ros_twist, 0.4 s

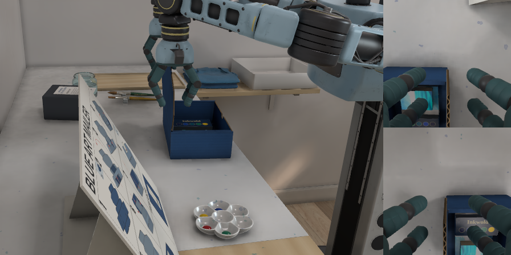R 551 -142 177, -1 0 -100, -100 0 1, 40, tips 19 -27 131, 19 29 131, -19 30 131, -19 -29 131. L 552 177 177, -1 0 -100, 100 0 -1, 40, tips 18 27 131, 19 -29 131, -19 -29 131, -19 30 132. Base. Camera 657 1097 486, -15 -91 -38, -99 14 5

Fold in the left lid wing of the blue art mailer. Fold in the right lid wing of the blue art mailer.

right_twist: {linear: {x: 0.001, y: 0.024, z: -0.002}, angular: {x: 0.00, y: 0.00, z: 0.00}}
right_gripper: {position: 0.027}
right_thumb: {thumb_x: 0.000, thumb_y: 0.013, thumb_z: 0.000}
right_index: {index_x: 0.000, index_y: -0.014, index_z: 0.000}
right_middle: {middle_x: 0.000, middle_y: -0.014, middle_z: 0.000}
right_ring: {ring_x: 0.000, ring_y: 0.014, ring_z: 0.000}
left_twist: {linear: {x: 0.000, y: -0.021, z: -0.002}, angular: {x: 0.00, y: 0.00, z: 0.00}}
left_gripper: {position: 0.023}
left_thumb: {thumb_x: 0.000, thumb_y: -0.019, thumb_z: 0.000}
left_index: {index_x: 0.000, index_y: 0.017, index_z: 0.000}
left_middle: {middle_x: 0.000, middle_y: 0.017, middle_z: 0.000}
left_ring: {ring_x: 0.000, ring_y: -0.017, ring_z: 0.000}
cmd_vel: {linear: {x: 0.000, y: 0.000}, angular: {z: 0.000}}
